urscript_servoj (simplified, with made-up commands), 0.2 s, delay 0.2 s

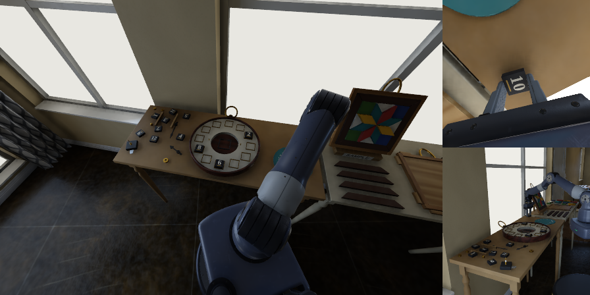R joints 52 72 40 0 68 -7, 449 -507 34, 0 0 -100, 72 70 0, 39. Torso joints 516. Base. Camera 10 130 734, 56 -18 -81, -30 -95 0
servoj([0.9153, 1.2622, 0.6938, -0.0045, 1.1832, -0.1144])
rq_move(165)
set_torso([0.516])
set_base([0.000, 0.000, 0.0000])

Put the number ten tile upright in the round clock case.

servoj([0.7663, 1.0911, 0.9877, 0.0000, 1.0637, 0.2729])
rq_move(255)
set_base([0.000, 0.000, -0.0001])
